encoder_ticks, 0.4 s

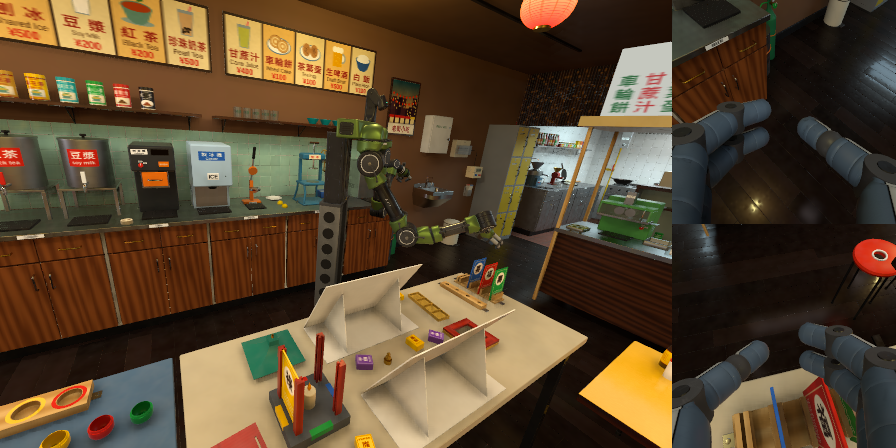R joints 0 27 88 56 -94 52, 725 -76 248, 67 38 -64, 54 -84 7, 22, tips 0 -20 146, 12 19 147, -12 19 147. L joints 72 13 142 30 -94 100, 264 684 410, 9 82 -56, 99 -10 1, 20, tips 0 19 145, 12 -18 147, -12 -18 146. Torso joints 659. Base. Camera 198 -1524 722, -18 93 -31, 97 22 7
2048,2357,3050,2687,976,2640,22,0,-20,146,12,19,147,-12,19,147,2871,2192,3664,2392,984,3186,20,0,19,145,12,-18,147,-12,-18,146,659,0,0,2048

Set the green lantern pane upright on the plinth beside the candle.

2171,2403,2926,2729,883,2494,22,0,-20,146,12,19,147,-12,19,147,2872,2192,3664,2392,984,3186,20,0,19,146,12,-18,147,-12,-18,147,659,0,0,2048
